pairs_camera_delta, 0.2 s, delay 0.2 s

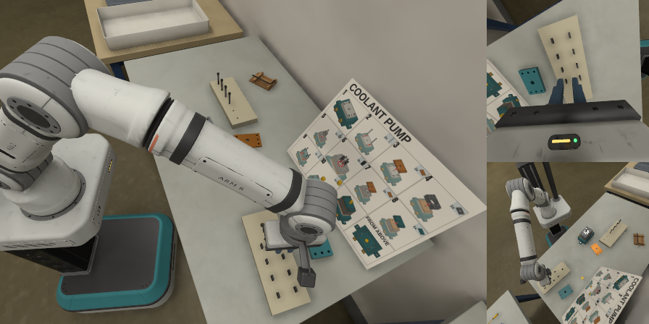R 92 193 571, -6 56 83, -99 5 -10, 16. Base. Camera 693, 5 -56 -83

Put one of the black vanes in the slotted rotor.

position x=+33 y=+83 z=+5 rotation rx=+0.2 ry=-5.3 rz=-9.1 | base forward=+0 left=+0 turn_left=+0.0
